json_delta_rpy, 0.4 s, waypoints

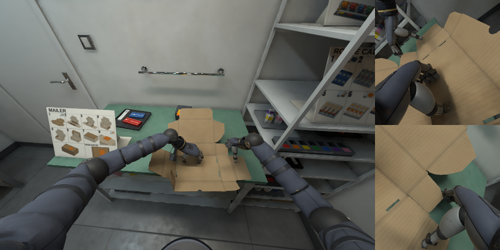R 595 -209 826, -7 -1 -100, 96 26 -7, 96, tips 15 -12 123, 21 106 124, 4 106 126, -13 107 122, -28 104 102. L 521 16 817, 0 0 -100, -8 100 0, 62, tips 15 -8 125, 21 -86 125, 4 -84 125, -13 -86 122, -28 -88 109. Base. Head 5 42. Camera 131 8 1441, 74 6 -67, 9 -100 0

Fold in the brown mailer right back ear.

{"right": {"position": {"x": 0.4, "y": 7.8, "z": -2.4}, "rotation": {"roll": -0.1, "pitch": 0.2, "yaw": -0.5}, "thumb": {"thumb_x": 0.0, "thumb_y": 0.0, "thumb_z": 0.1}, "index": {"index_x": 0.2, "index_y": -0.2, "index_z": 0.4}, "middle": {"middle_x": 0.0, "middle_y": 0.2, "middle_z": 0.0}, "little": {"little_x": 0.6, "little_y": 0.2, "little_z": -0.3}}, "left": {"position": {"x": -0.5, "y": 2.6, "z": -13.3}, "rotation": {"roll": 0.1, "pitch": 0.4, "yaw": 0.1}, "grip": 0.67, "thumb": {"thumb_x": -0.2, "thumb_y": -0.4, "thumb_z": 0.3}, "index": {"index_x": 0.0, "index_y": -1.7, "index_z": 0.0}, "middle": {"middle_x": -1.0, "middle_y": -5.0, "middle_z": 0.9}, "little": {"little_x": 0.1, "little_y": 0.0, "little_z": 0.0}}}
